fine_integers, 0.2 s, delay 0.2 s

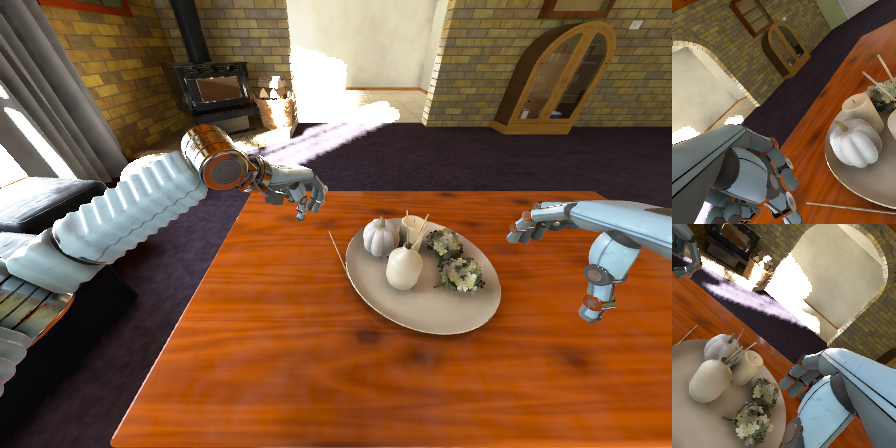R 518 -300 283, 0 0 -100, 100 0 0, 108, tips 16 23 126, 25 155 127, 7 155 127, -11 156 122, -28 156 103. L 746 68 221, 2 -2 -100, -85 53 -2, 28, tips 16 -63 127, 26 -107 127, 6 -107 127, -10 -63 72, -21 -61 63. Camera 311 0 526, 78 0 -63, 0 -100 0
51813,-30021,28314,22181,22208,-66,10800,1609,2281,12634,2490,15523,12732,653,15516,12727,-1139,15587,12243,-2801,15588,10298,74618,6795,22089,-15189,27457,-387,2794,1617,-6271,12700,2575,-10693,12746,635,-10736,12728,-971,-6281,7193,-2085,-6116,6276

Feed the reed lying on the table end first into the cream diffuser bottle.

51810,-30026,28295,22190,22218,-64,10800,1608,2282,12635,2493,15526,12730,655,15507,12731,-1141,15580,12247,-2804,15589,10297,80102,3159,15356,-12138,28859,-675,1668,1635,-6907,12802,2576,-10463,12749,734,-10534,12726,-971,-6281,7093,-1985,-6116,6276
